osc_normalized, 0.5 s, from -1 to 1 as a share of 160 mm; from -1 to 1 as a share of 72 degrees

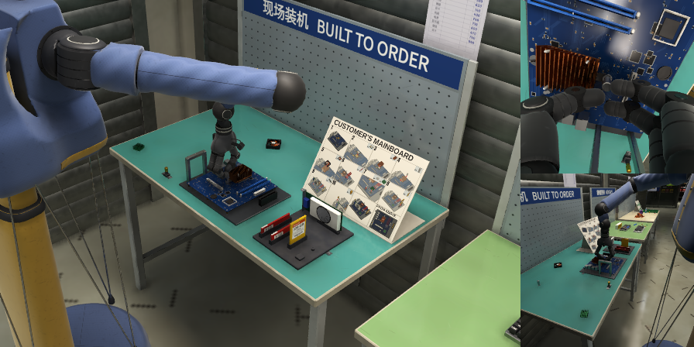R 571 -273 58, 0 1 -100, -100 -10 0, 2, tips 0 -15 159, 15 13 160, -15 6 158. Base. Camera -778 -1670 1309, 62 56 -54, 67 -74 1

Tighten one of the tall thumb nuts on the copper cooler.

[0.043, -0.014, 0.001, 0.001, 0.011, -0.736, 1.00, 0.000, 0.000, 0.000, 0.000, 0.000, 0.000, 0.000, 0.000, 0.000, 0.000, 0.000, 0.000]
